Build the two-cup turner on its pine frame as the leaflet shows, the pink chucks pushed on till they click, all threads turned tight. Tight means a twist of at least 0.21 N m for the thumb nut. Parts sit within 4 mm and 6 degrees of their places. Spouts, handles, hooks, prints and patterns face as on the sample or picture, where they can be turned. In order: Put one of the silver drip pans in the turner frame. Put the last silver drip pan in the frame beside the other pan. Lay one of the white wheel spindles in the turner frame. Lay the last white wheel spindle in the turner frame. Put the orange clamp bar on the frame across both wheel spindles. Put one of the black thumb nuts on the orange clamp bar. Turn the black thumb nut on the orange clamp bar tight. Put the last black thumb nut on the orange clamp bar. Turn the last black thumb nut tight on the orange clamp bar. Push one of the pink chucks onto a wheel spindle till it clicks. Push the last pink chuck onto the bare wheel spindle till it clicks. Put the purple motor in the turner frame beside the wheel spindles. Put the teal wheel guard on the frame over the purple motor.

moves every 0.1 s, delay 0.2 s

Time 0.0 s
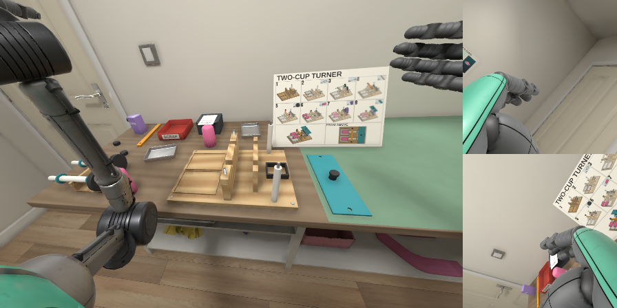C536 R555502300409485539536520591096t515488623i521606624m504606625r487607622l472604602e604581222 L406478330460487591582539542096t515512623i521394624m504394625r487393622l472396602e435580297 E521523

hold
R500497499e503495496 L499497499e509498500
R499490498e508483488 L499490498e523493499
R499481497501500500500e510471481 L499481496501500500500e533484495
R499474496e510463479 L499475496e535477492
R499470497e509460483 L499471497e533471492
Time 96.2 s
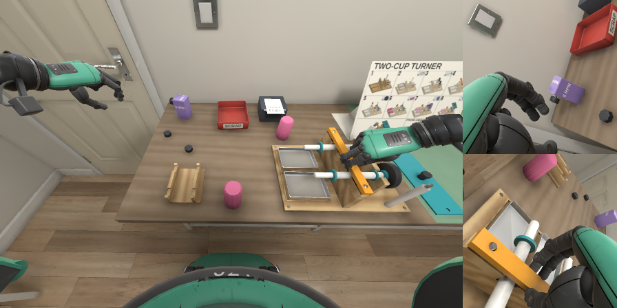C552 R589593313499598522400499501017t515531624i524563625m507563626r490543556l478542551e619568227 L412564348493591540431525432032t515477624i523430625m506430625r490460566l478461559e371531234 E500546

hold
Rt501510497i499496499m499494498
Rt500501500i500499500m500499500
Rt500499500i500501500m500501500
Rt500499500i500502500m500502500
Rt500499500i500503500m500503500
Rt500498500i500503500m500503500
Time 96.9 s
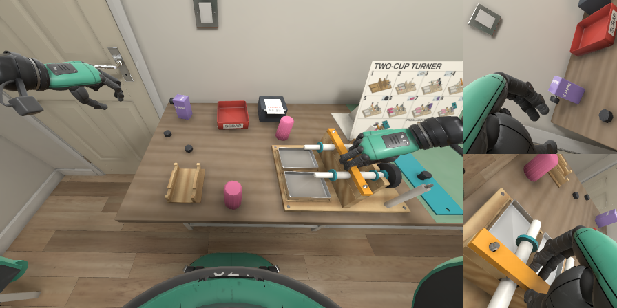C552 R589594313499597522400499501019t515529625i524563625m507563626r490543556l478542551e619569227 L412564348493591540431525432032t515477624i523430625m506430625r490460566l478461559e371531234 E500546

Rt500494500i500506500m500506500r500498502l500499501
Rt500495500i500504500r500498506l501498505
Rr500500505l500499504
Rm500501499r500499504l500499503
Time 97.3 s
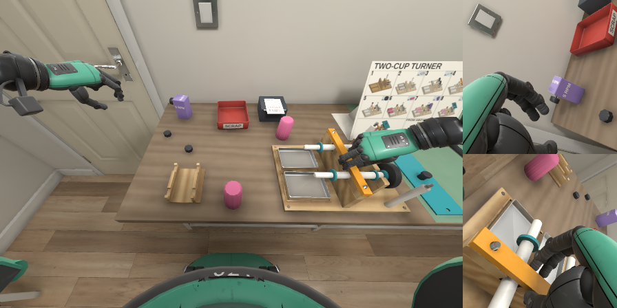C552 R589594313499597522400499501025t515527625i524567625m507567626r490542556l478542551e619569226 L412564348493591540431525432032t515477624i523430625m506430625r490460566l478461559e371531234 E500546

R500497500r500500502l501498503
R500493500r500500502l501498503
R500487500r500500502
R500481500r500500502l500500502
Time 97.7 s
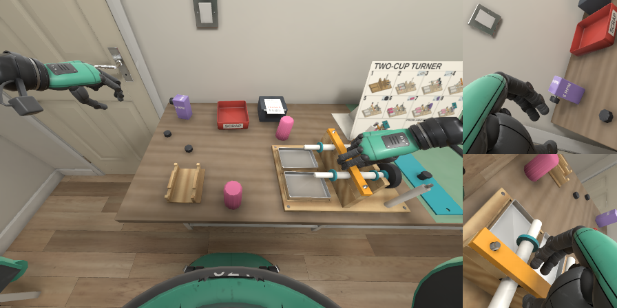C552 R589594313499597522400499501031t515523624i524570625m506570625r490540562l478539556e619569227 L412564348493591540431525432032t515477624i523430625m506430625r490460566l478461559e371531234 E500546

R500478500r500500502
R500482500r500500502
R500489500l500501501
R500495500
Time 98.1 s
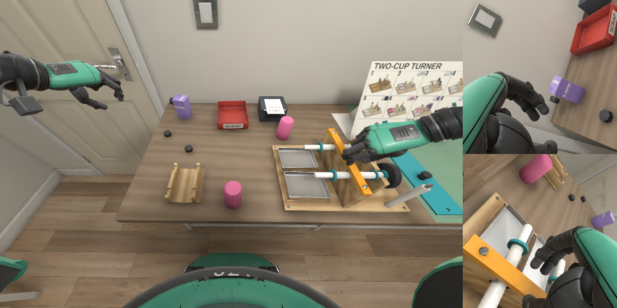C552 R589587313499597522400499500032t515523624i524570625m506570625r490541564l479538559e620567228 L412564348493591540431525432032t515477624i523430625m506430625r490460566l478461559e371531234 E500546

hold
hold
hold
R494497502t500495500i500505500m500505500
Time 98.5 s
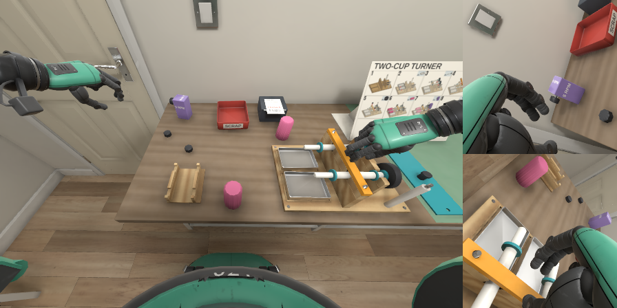C552 R589584313499597522400499501032t515523624i524570625m506570625r490541566l478539559e620565229 L412564348493591540431525432032t515477624i523430625m506430625r490460566l478461559e371531234 E500546

R486494504500502500500t500494500i500507500m500507500
R473492508499504501500t500494500m500506500
R461492511498505501500e506484515
R452494515498505501500
R447498516498506501500
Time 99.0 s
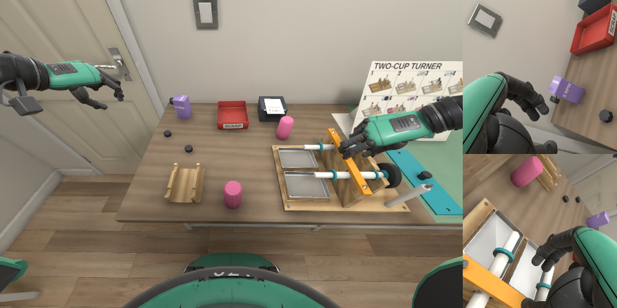C552 R584582315499598522400499503043t515518624i524576625m506576625r490541566l478539560e621564231 L412564348493591540431525432032t515477624i523430625m506430625r490460566l478461559e371531234 E500546

R445501517498507501500
R446503517498507501500
R445505517498506502500
R444506517498506502500
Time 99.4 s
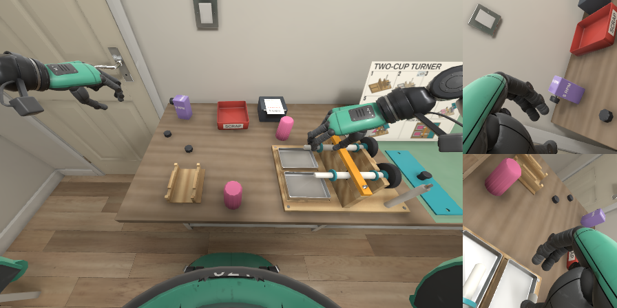C552 R563582321501598518401499512045t515517624i524577625m506577625r490541566l478539560e622558242 L412565348493591540431525432032t515477624i523430625m506430625r490460566l478461559e371531234 E500546

R444507516498506501500
R445508516498507501500
R445509516499507501500
R445510517499507501500
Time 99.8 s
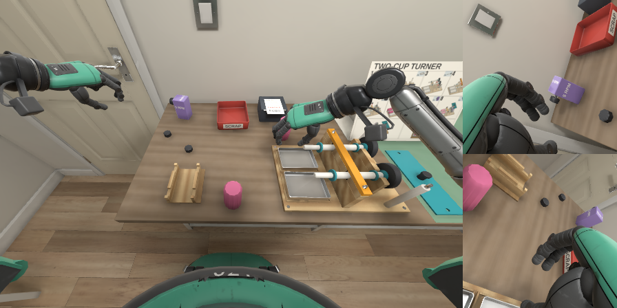C552 R541584328501599514402499521045t515517624i524577625m506577625r490541566l478539560e612567258 L412565348493591540431525432032t515477624i523430625m506430625r490460566l478461559e371531234 E500546

R446511516498506501500
R446512516498506501500
R446513516498507501500
R446513516499507501500
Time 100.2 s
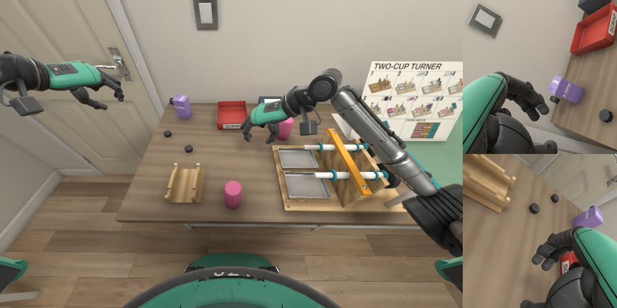C552 R519589334502599510405499530045t515517624i524577625m506577625r490541566l478539560e597573272 L412565348493591540431525432032t515477624i523430625m506430625r490460566l478461559e371531234 E500546

R446514516498507501500
R446515516498506501500
R447516516498506501500
R447517516499507501500
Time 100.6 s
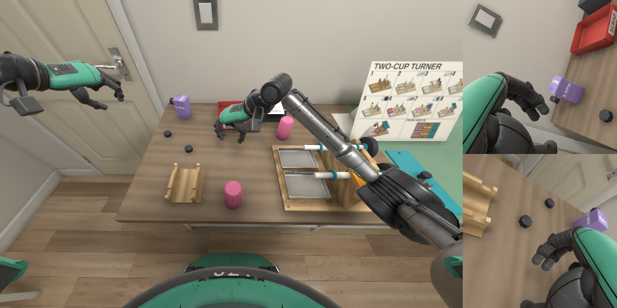C552 R498594341502600507408499539045t515517624i524577625m506577625r490541566l479539560e580576282 L412565348493591540431525432032t515477624i523430625m506430625r490460566l478461559e371531234 E500546

R447518515499507502500
R448519515498507501500
R452521514498506501500
R457520512499506501500e461491505
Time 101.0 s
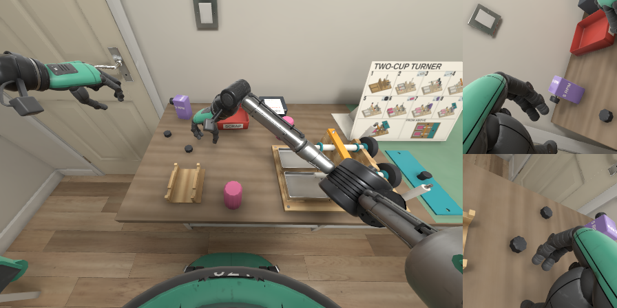C552 R476601347502600503412500547045t515517624i524577625m506577625r490541566l478539560e561575287 L412565348493591540431525432032t515477624i523430625m506430625r490460566l478461559e371531234 E500546

R469517508e475489505
R481512506500503501500e486489505
R491506503e494493503
hold
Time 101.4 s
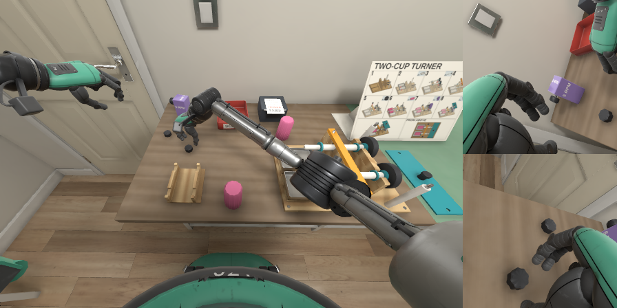C552 R459609352501600500415501553045t515517624i524577625m506577625r490541566l478539560e546571290 L412565348493591540431525432032t515477624i523430625m506430625r490460566l478461559e372531234 E500546

hold
hold
R500506500e502498502
R501513499500500499500t500502500i500498500m500498500e504496503
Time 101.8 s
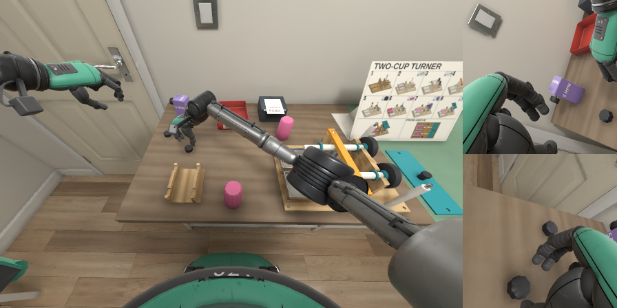C552 R457611353501600500416500555045t515517624i524577625m506577625r490541566l478539560e544570290 L412565348493591540431525432032t515477624i523430625m506430625r490460566l478461559e371531234 E500546

R501517499t501505500m500499500e504495503
R501518500t501510499i500496500m500497500r500500498l500500498e503496503
R501517500500501500500t500502500i500499500m500499500r500500501l501500500e502498502
R500514500t500498500m500499500e501499501
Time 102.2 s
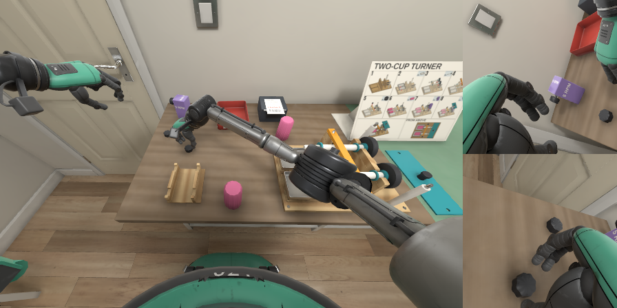C552 R457615353501600500416501555042t515518624i524575625m506576625r490541566l478539560e545568291 L412565348493591540431525432032t515477624i523430625m506430625r490460566l478461559e371531234 E500546

R500507499l500500501
R500502499
hold
Rt500503500i500497500m500498500
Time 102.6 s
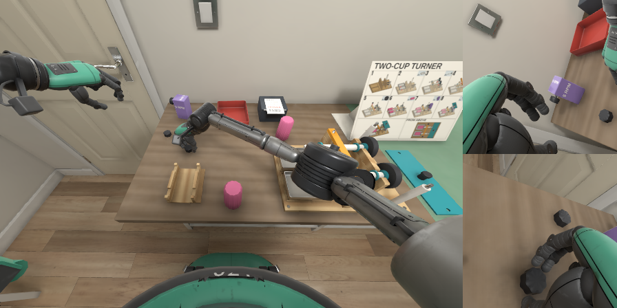C552 R457621353502600500417501555039t515520624i524574625m506575625r490541566l479539559e546567292 L412564348493591540431525432032t515477624i523430625m506430625r490460566l478461559e371531234 E500546

Rt500505500i500495500m500496500
Rt500505500m500496500
Rt500505500i500495500m500496500
Rt500504500i500495500m500496500
Rt500504500i500495500m500496500
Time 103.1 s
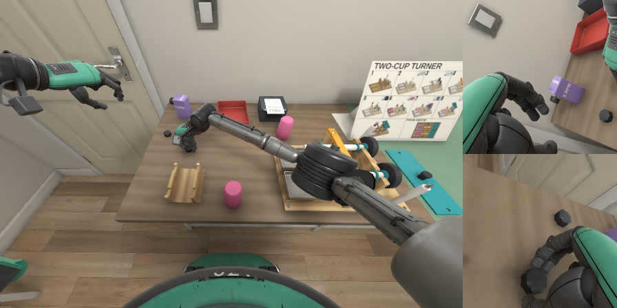C552 R457621353501600500417501555032t515523624i524570625m506571625r490541566l478539560e546568292 L412564348493591540431525432032t515477624i523430625m506430625r490460566l478461559e371531234 E500546

Rt500499500i499500500m500496500
R500500500i500501500m500496500
Rt500501500i500499500m500501500
Rt500508498i500495499m500499499r500500499
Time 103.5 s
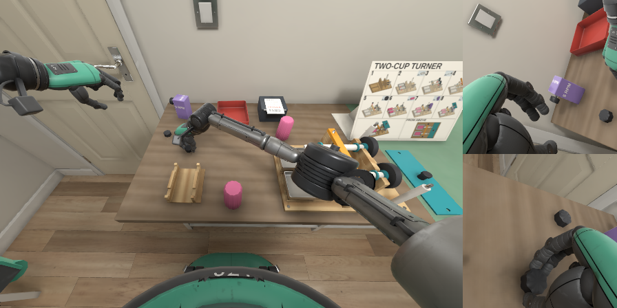C552 R457621353501600500417501555027t515525625i524567626m506567625r490541566l478539560e546568292 L412564348493591540431525432032t515477624i523430625m506430625r490460566l478461559e371531234 E500546

Rt501513497i499493499m500498499r500500497l501500497
Rt501510498i499495499
Rt501510498i499494499m500496499r500500497
Ri499494498r500500497l501500497
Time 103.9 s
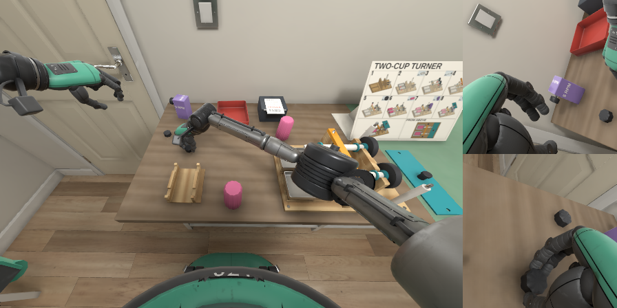C552 R457621353501600500417501555025t515527624i524567626m506567625r490541565l479539559e546568292 L412564348493591540431525432032t515477624i523430625m506430625r490460566l478461559e371531234 E500546

hold
Rr500500497
Rt501510498m500496499r500500497l500500498
R500498500t501511498i499494499l500500498
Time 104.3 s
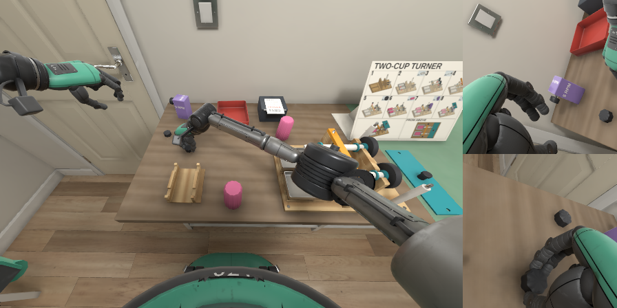C552 R457621353501600500417501555024t515527624i524566625m507567625r490540561l479539555e546568292 L412564348493591540431525432032t515477624i523430625m506430625r490460566l478461559e371531234 E500546

R500493500r500501497
R502486500i499493498m499495498l500501498
R515482499t501511497
R530480499500499500500t501512497r499501498
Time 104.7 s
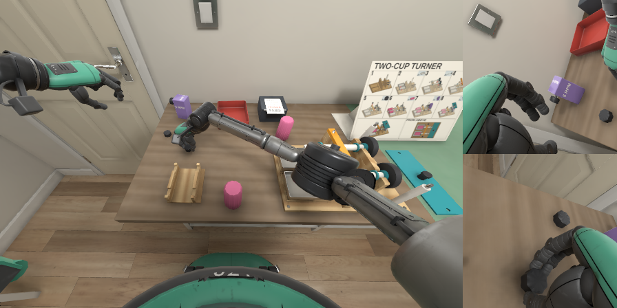C552 R457619353501600500417501555024t515527624i524567626m507567625r491541558l479539553e546567292 L412564348493591540431525432032t515477624i523430625m506430625r490460566l478461559e371531234 E500546

R543479499t501513496l500501499
R550478499t502514496i499492498m500495498r499501499
R554479498r500502499l500501500
R554480498m500494498l500501500e547494494
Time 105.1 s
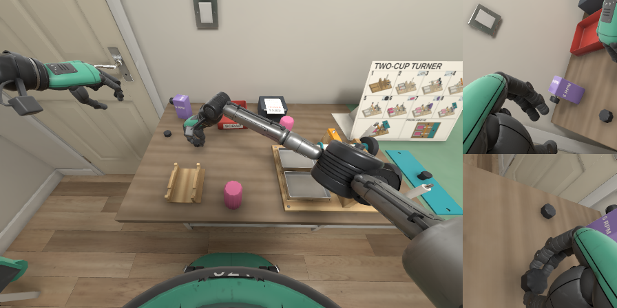C552 R470611352501600501416500555024t515527624i524566625m506566625r490542556l479541551e557567293 L412564348493591540431525432032t515477624i523430625m506430625r490460566l478461559e371531234 E500546

R554481498499499499500
R555481498
R555482498499499500500
R555483498
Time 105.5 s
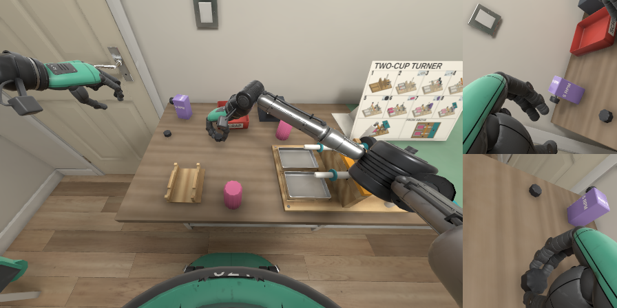C552 R492603352502600501416501554024t515527624i524566625m506566625r490543556l478542551e577565290 L412564348493591540431525432032t515477624i523430625m506430625r490460566l478461559e371531234 E500546

R556484498
R556484498
R556485498499499499500
R555486499e531486480
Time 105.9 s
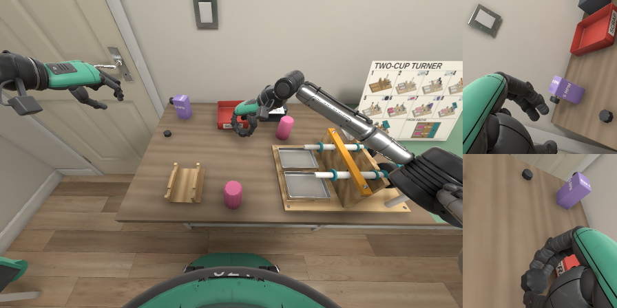C552 R514596351501600501416500554024t515527624i524566625m506566625r490543556l478542551e593563283 L412564348493591540431525432032t515477624i523430625m506430625r490460566l478461559e371531234 E500546

R555486499500499500500
R556487499500499500500t500514496
R556488498
R556489498
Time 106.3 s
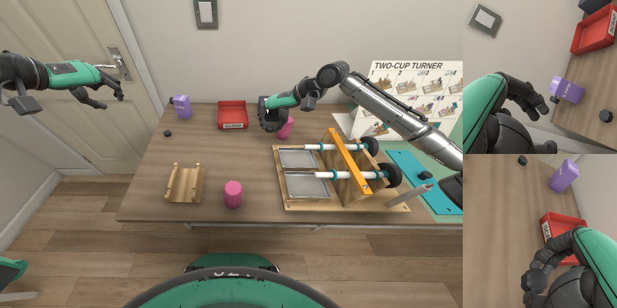C552 R537590350501600501415500553024t515527624i524566625m506566625r490543556l478542551e606557274 L412564348493591540431525432032t515477624i523430625m506430625r490460566l478461559e371531234 E500546

R556490498
R556492498
R556494498499499499500
R556496498
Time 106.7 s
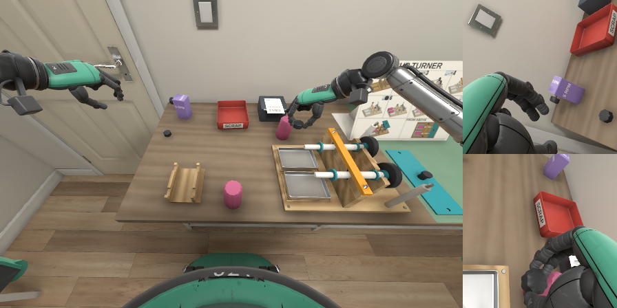C552 R560585349501600501415501552024t514527624i524566625m506566625r490543556l478542551e615553265 L412564348493591540431525432032t515477624i523430625m506430625r490460566l478461559e371531234 E500546

R553499498500499500500e510489486
R548504498
R535507499
R521508499
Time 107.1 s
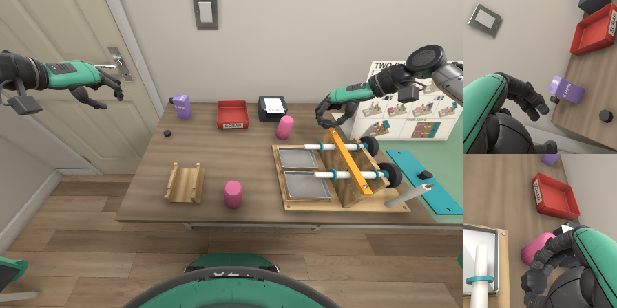C552 R583584348501600500414501551024t514527624i524566625m506566625r490543556l478542551e620549258 L412564348493591540431525432032t515477624i523430625m506430625r490460566l478461559e371531234 E500546

R509505500
R503501500500500499500
hold
hold
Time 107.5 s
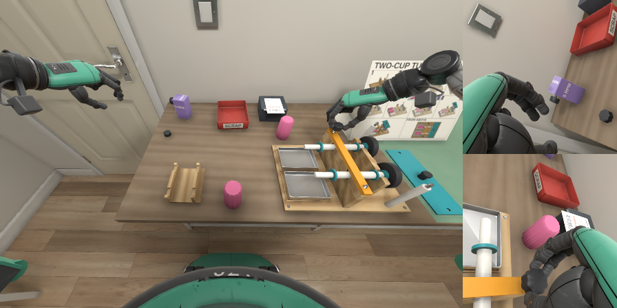C552 R591587348501600500414501551024t514527624i524566625m506566625r490543556l478542551e621548256 L412564348493591540431525432032t515477624i523430625m506430625r490460566l478461559e371531234 E500546

hold
R499501500500502501500
R499503500500503501500
R499505500500503501500t502514497
R500506500499502500500
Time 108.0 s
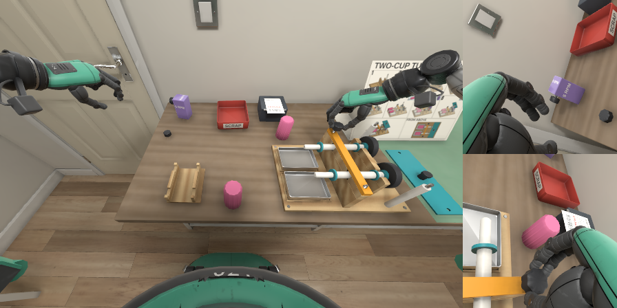C552 R590587348501600500414501552024t514527624i524566625m506566625r490543556l478542551e621548256 L412564348493591540431525432032t515477624i523430625m506430625r490460566l478461559e371531234 E500546

R500506500
R500505500500501500500
hold
hold
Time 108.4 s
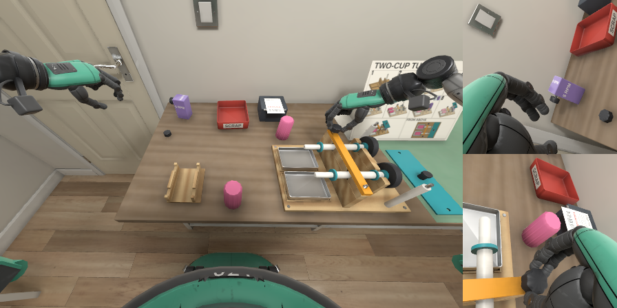C552 R590589348501600499416501554024t515527624i524566625m506566625r490543556l478542551e621548256 L412564348493591540431525432032t515477624i523430625m506430625r490460566l478461559e371531234 E500546

R500500500
hold
hold
hold
hold
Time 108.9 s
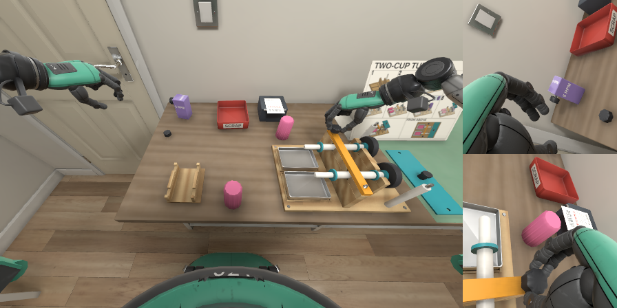C552 R590589348501600500416501555024t515527624i524566625m506566625r490543556l478542551e621548255 L412564348493591540431525432032t515477624i523430625m506430625r490460566l478461559e371531234 E500546

hold
R500500500500512500500
R500500500500526500500t502515496i499491498
R500499500500538500500t502516496
R500499500500545500500
R500499500501548501500
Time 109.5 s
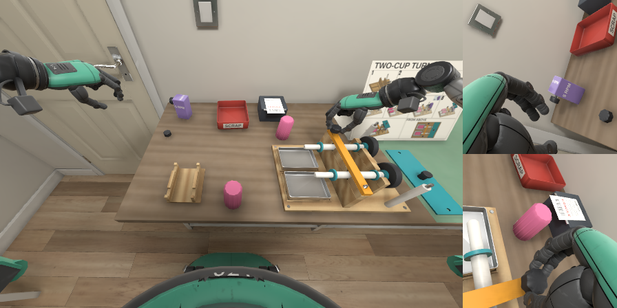C552 R590589348501600499432501573024t515527624i524566625m506566625r490543556l478542551e623547252 L412564348493591540431525432032t515477624i523430625m506430625r490460566l478461559e371531234 E500546

R500499500501549501500
R500499500500550501500
R499499501500552500500
R500499501500549500500
